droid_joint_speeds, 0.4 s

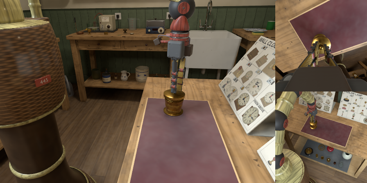R joints -25 43 30 76 0 31 25, 601 269 924, 0 -1 -100, 1 -100 1, 17. Torso joints 420. Camera 797 -368 1223, -44 78 -44, 87 48 -2

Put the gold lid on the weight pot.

[-0.02, 0.02, 0.00, -0.02, 0.00, 0.00, 0.02, 0.93, 0.000]
